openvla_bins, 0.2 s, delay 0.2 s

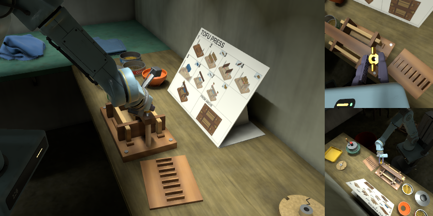R -37 -2 913, 33 25 91, 89 26 -39, 22. Camera 669, 0 -84 -54

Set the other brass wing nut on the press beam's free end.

127 131 130 128 128 128 0
